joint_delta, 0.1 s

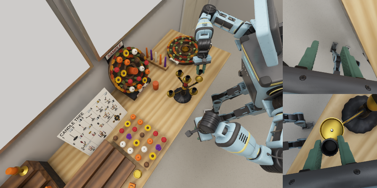R joints 125 47 -93 125 -76 66 -17, 392 -94 198, -3 41 -91, 100 7 0, 30. L joints 127 57 -84 92 -83 105 -137, 519 361 270, 0 0 -100, 10 -99 0, 44. Torso joints 417. Base. Camera 750 533 1113, 8 -46 -88, -99 3 -11

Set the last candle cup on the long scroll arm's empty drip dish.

R497487499495494496510470 L500500500500500500499500 B500500500
